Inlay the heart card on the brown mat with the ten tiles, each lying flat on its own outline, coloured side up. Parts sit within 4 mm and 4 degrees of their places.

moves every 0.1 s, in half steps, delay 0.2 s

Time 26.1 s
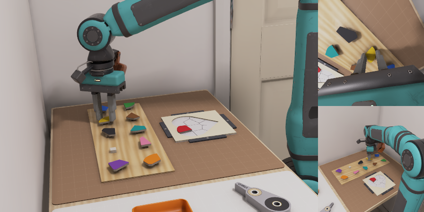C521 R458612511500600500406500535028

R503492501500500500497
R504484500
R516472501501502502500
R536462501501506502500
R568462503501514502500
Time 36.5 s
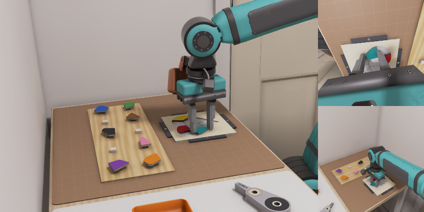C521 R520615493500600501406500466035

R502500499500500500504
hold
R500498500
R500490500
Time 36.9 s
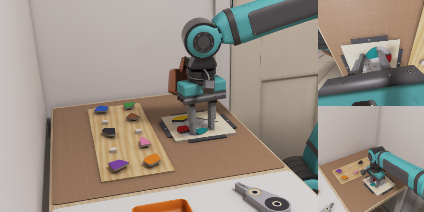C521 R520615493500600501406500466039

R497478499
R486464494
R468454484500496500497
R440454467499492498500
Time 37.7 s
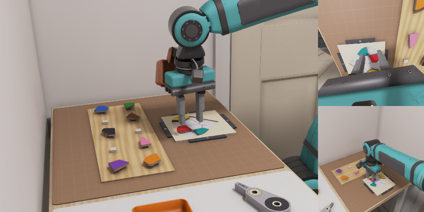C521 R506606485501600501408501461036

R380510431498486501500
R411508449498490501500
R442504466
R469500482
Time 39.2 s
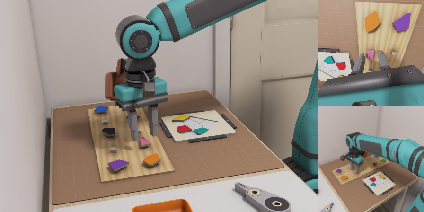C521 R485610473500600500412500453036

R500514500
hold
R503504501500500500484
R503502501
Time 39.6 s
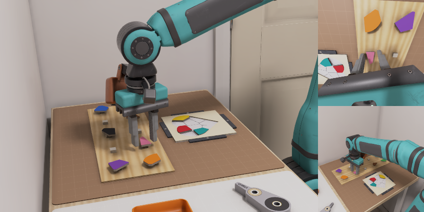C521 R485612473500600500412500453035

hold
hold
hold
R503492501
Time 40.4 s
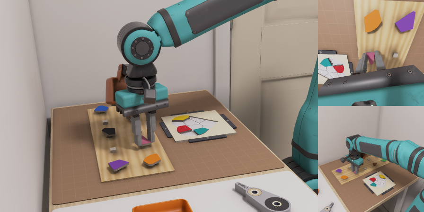C521 R485611473500600500412500453023

R568468572500472500500
R591480596500462500500
R605492614500456500500
R614512623500452500500
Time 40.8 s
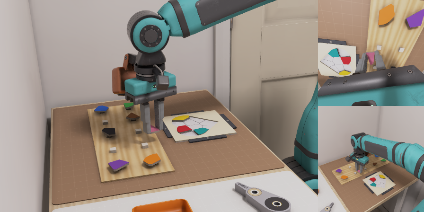C521 R495606485500600500420500440023

R617530624500450500500
R607538613502454499500
R593534597502460499500
R568524572502472499500
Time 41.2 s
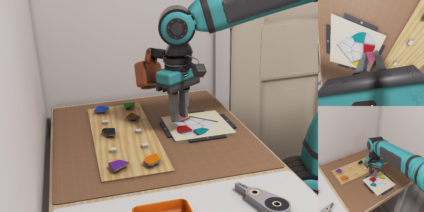C521 R512610503500600499438499422023

R546514549502480499500
R525506528
hold
hold
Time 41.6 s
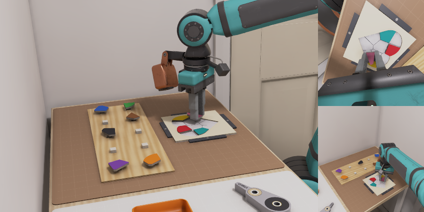C521 R519612510500600499446500416023

hold
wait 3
R502502499501504502500
R504506498501508502500
R504508498
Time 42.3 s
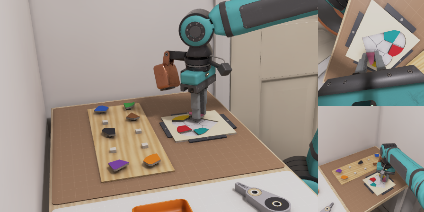C521 R520612511500600500447500415023

R502510499500506500500
R501510502
R501510502
R500506504
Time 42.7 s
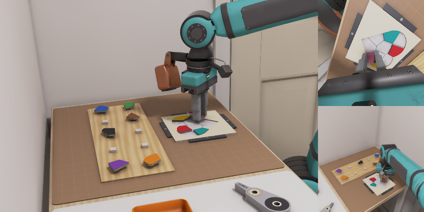C521 R520614510500600501444500417023

R500504504
R498500505
R500500504500500500504
hold
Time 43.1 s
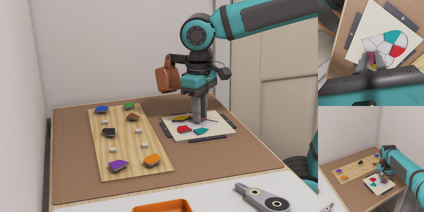C521 R520615511500600500444500417023

hold
hold
R500496500
R500488500
R498478501
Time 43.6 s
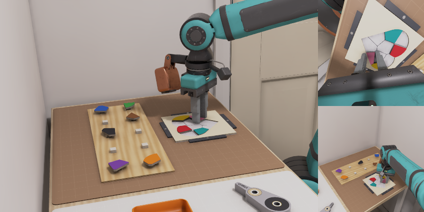C521 R520615511500600500444500417027

R487464502498502501500
R470456503498506501515
R441454506500512500500
R413460508500518500500
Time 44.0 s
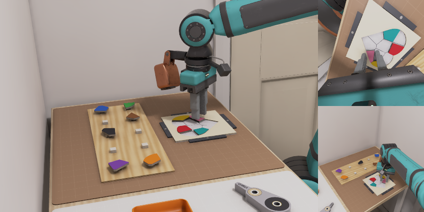C521 R518610511500600500442500418042

R384474511500524500500
R365488514500528500500
R352500515500530500500
R349508514500530500500
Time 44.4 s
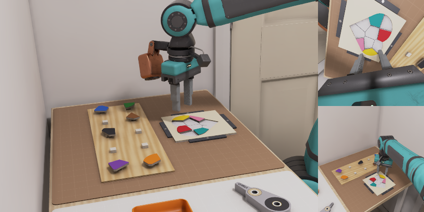C521 R504606512500600500434500425042

R362510513500526500500
R383510510498522501500
R415506508499516503500
R445502506499512503500
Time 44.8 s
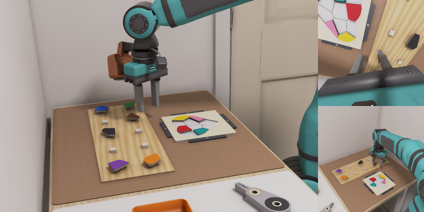C521 R480607515501600500423500436042

hold
R487498502
hold
hold
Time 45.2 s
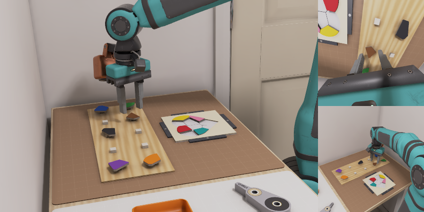C521 R474608515500600500421500439042

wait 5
R504496498
hold
hold
R504504500
R504512500
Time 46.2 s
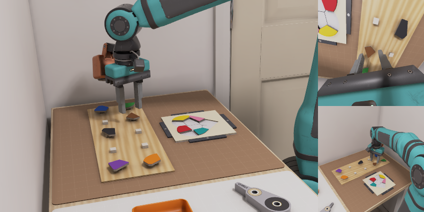C521 R474608515500600500421500439042

R504520500502500499500
R504522498
R502520499
R502514499
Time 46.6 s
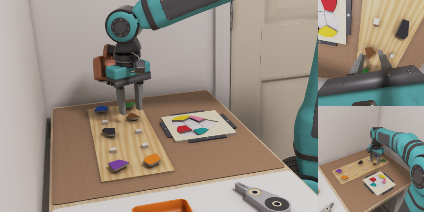C521 R475610515500600500421500439042

R503508501
R503504501500500500484
hold
hold
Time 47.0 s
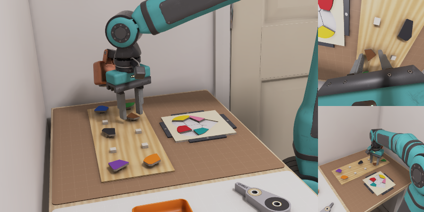C521 R475612515500600501421500439040

hold
R502498499
R502492499
R504484498500502500500
R516472497500510500500
R535464490500522500500
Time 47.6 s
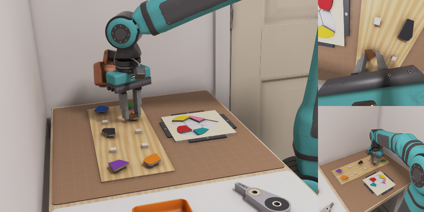C521 R475612515500600501421501439028

R567464481500544500500
R597468471500566500500
R627480464500588500500
R648492458498604501500
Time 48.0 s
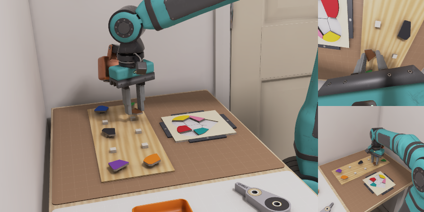C521 R482607513500600501411501455028

R660514454498612501500
R664530453500614500500
R648538458500604500500
R628534465499590498500
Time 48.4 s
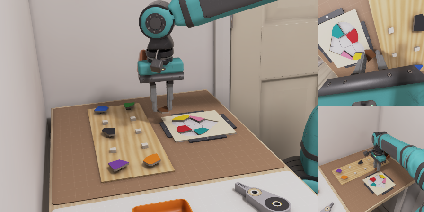C521 R502607507500600500400500501028

R594524475499566498500
R563514483499544498500
R533506491499524498500
R516502497
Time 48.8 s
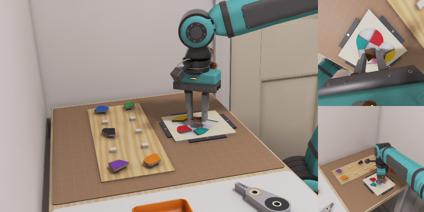C521 R521612501500600500411500546028

hold
hold
hold
hold
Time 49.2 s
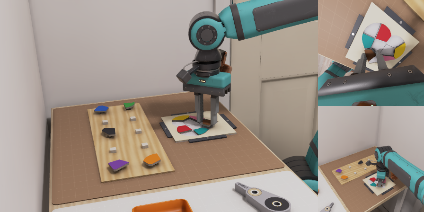C521 R524612500500600500415500553028

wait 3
R498500501
hold
hold
R497502504
R497504504501502502500
R497508504
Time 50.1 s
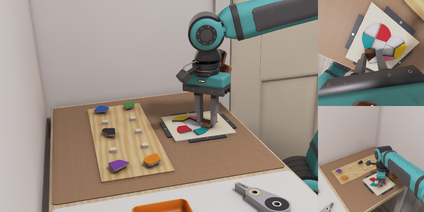C521 R524613501500600500415500553028

R498508501
R500508500
R500508500
R502506499
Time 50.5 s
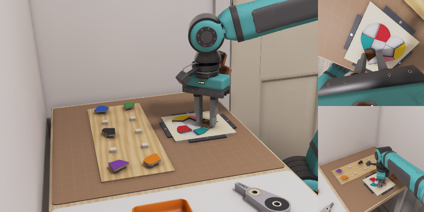C521 R523614501499600500415499553028

R501504497
hold
R501500497500500500504
hold
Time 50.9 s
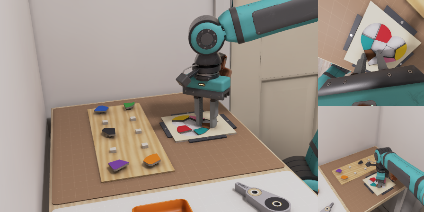C521 R523615500499600500415499553028

R500498500
R501490502
R498478501
R487464500500496500500
R467454496500490500514
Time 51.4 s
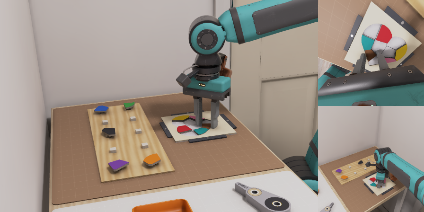C521 R524614500499600500415499553032

R435454494500478500500
R404460490499470498500
R373472485499460498500
R352486482500454500500
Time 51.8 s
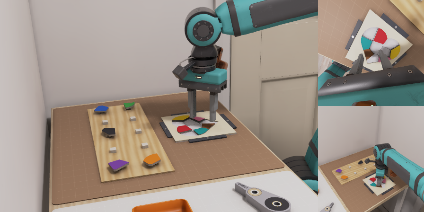C521 R518608500499600501412499548046

R338496480500448500500
R333500480500446500500
R333504480498446501500
R336508481498448501500
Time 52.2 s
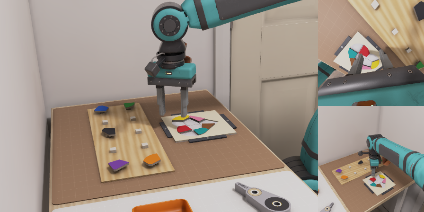C521 R496606497500600501403500526046

R352510482499452503500
R373508485499458503500
R408506489501470502500
R441502493501480502500
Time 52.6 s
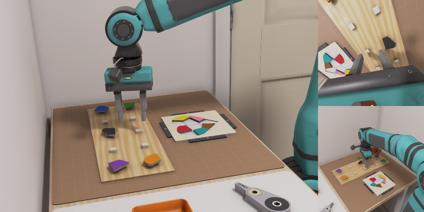C521 R471607494501600500400501498046

R469500495
hold
hold
hold
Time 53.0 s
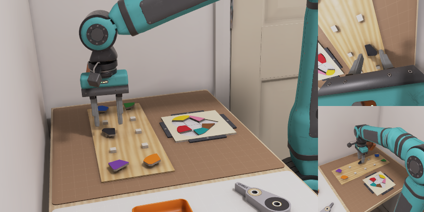C521 R461608493500600501401500487046

hold
R503498501
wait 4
R504496500
hold
hold
R504504500
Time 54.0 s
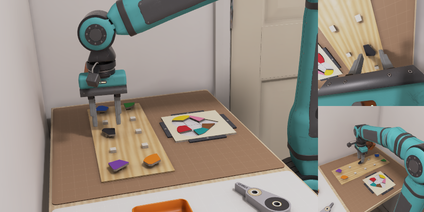C521 R461608493500600501401500487046

R504512500498500501500
R504520500
R504522500498498501500
R502518499
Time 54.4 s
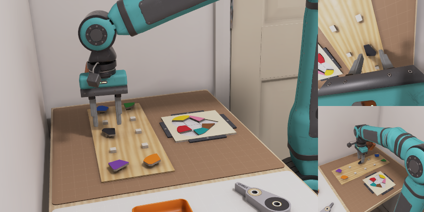C521 R461609493500600500401500487046

R502514499
hold
R503504501500500500484
hold
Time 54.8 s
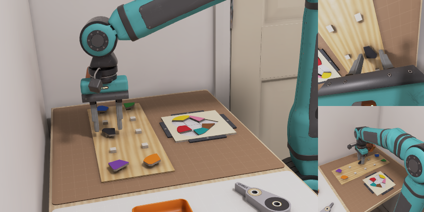C521 R461612493500600500401500486046

hold
hold
R502498499
R502492499500500500497
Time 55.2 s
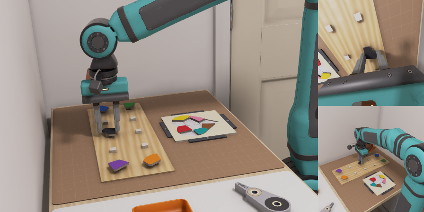C521 R461612493500600500401500486032

R504484500
R517472503500494500500
R537464507500486500500
R567464515500474500500
R596468520500462500500
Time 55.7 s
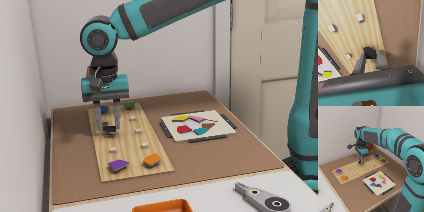C521 R463609493500600500401500484032

R628478527500450500500
R649488533500442500500
R663496535500436500500
R668502537500434500500
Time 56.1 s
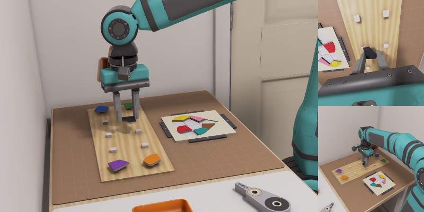C521 R483606498500600499409500458032

R668516537500432500500
R667532538502434499500
R652538534502440499500
R629534529502450499500
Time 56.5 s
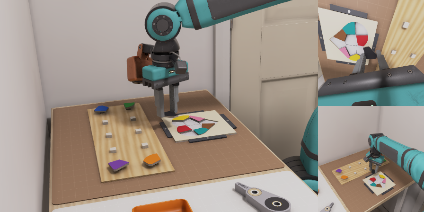C521 R508608503500600499430499429032

R594522521500462500500
R562512514500474500500
R535504508
R515502504
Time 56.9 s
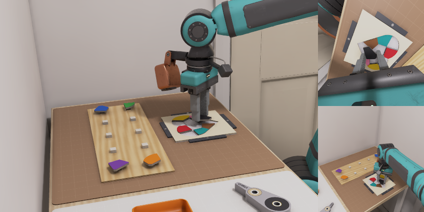C521 R523612506500600500446499416032

R505500502
hold
hold
hold
hold
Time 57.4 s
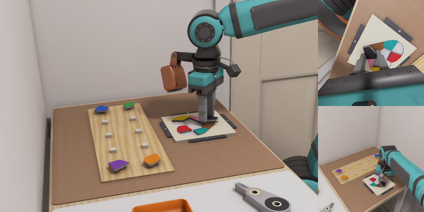C521 R524612506500600500447500415032

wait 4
R498500501
hold
hold
R499502503
R499504503502500499500
R499506503
R498508501
R500508500
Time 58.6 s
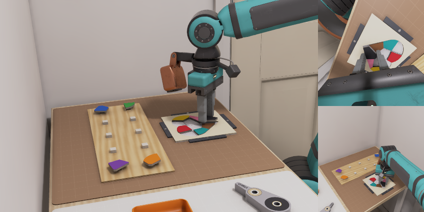C521 R524613507500600500447500415032

R500508500
hold
hold
hold
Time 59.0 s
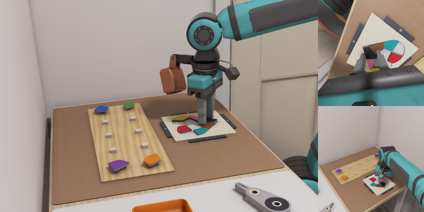C521 R524614507500600501447501415032

R501500502500500500504
hold
R501498502
R500490500
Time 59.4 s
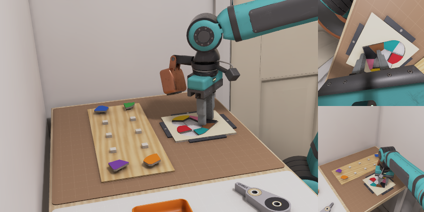C521 R524614507500600501447501415036

R497480499
R490466489500504500500
R477456475500508500517
R455454453498514501500
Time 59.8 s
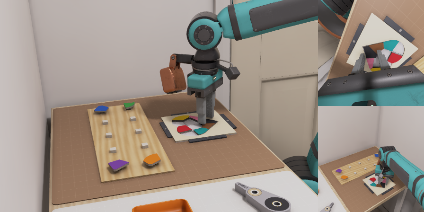C521 R524612506500600501447501415036

R435462429498520501500
R415474406498526501500
R400486388500530500500
R390494377499534498500
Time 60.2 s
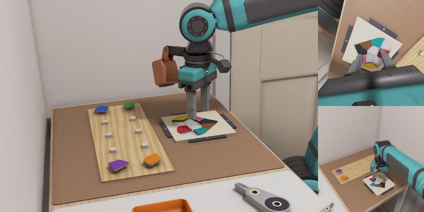C521 R514606495500600501438500422053

R385498371497534499500
R384500369498536501500
R386502368498536501500
R386506368498536501500
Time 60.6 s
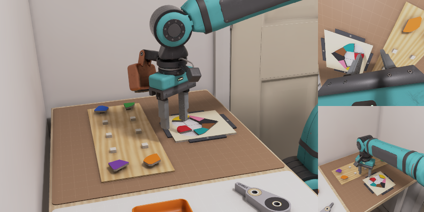C521 R496605476501600501425501434053

R388510372498536501500
R398510385498532501500
R412510400498528501500
R437506428498520501500
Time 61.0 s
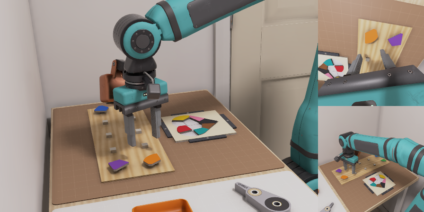C521 R479607457501600501414501449053

R459504451498514501500
R478500473
hold
hold
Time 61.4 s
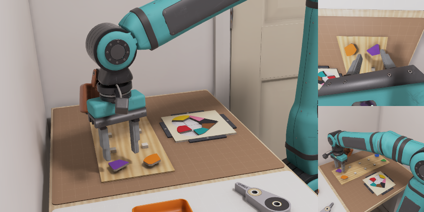C521 R472608449500600501410501456053

R500498500
hold
hold
hold
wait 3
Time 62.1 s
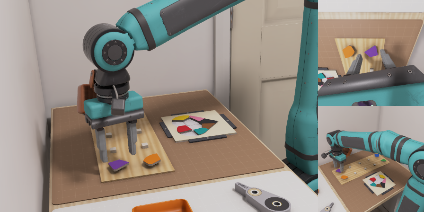C521 R472608449500600500410500456053

hold
R503504501
R503512501
R504520500
R503522501
R503518501
R503514501
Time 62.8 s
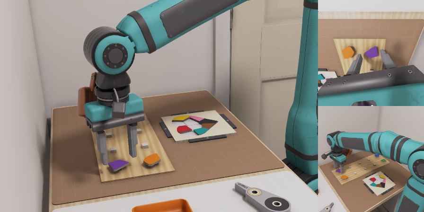C521 R472611449500600500410500456053

R503508501
R503504501500500500484
hold
hold
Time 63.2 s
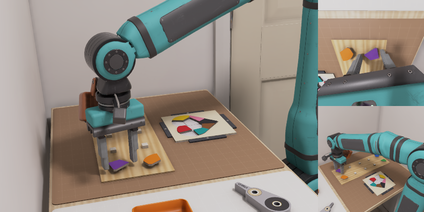C521 R472612449500600500410500456040

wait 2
R503492501498500501497
R504484503
R511472513500492500500
R519464526501482502500
R536464552501466502500
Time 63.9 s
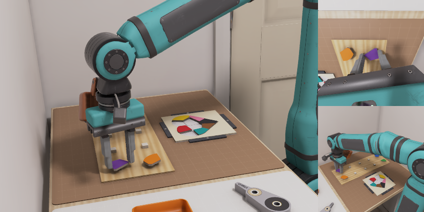C521 R472611449500600500410500456039

R552468577500450500500
R572478603500434500500
R581486619500422500500
R591494629500416500500
